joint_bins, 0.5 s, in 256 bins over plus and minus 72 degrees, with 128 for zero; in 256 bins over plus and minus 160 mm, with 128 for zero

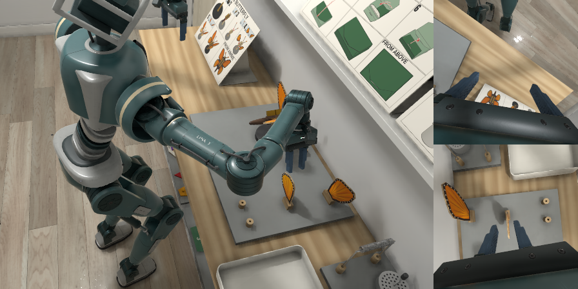R joints 116 81 -111 105 -103 108 123, 374 -508 177, -11 -37 -92, -97 24 2, 34. L joints 123 48 -99 113 -63 96 -115, 380 182 280, 0 0 -100, 0 100 0, 110. Torso joints 351. Base. Camera -310 -868 1003, 47 50 -73, 79 -61 10

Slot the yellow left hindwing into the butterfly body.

121 126 124 128 122 126 140 79 128 128 128 128 128 128 128 255 128 128 128 128
